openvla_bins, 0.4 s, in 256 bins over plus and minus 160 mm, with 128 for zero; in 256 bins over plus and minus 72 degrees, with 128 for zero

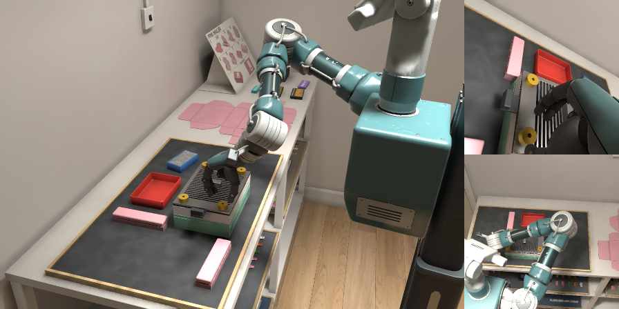R -26 96 1094, -3 88 47, -81 -30 50, 40, tips 15 19 124, 23 74 126, 6 74 125, -10 40 67, -22 39 60. Base. Camera 743, 2 -88 -48

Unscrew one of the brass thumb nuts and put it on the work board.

129 130 129 128 129 128 106 128 128 128 128 128 128 128 128 128 128 128 128 128 128 128 128 128 128
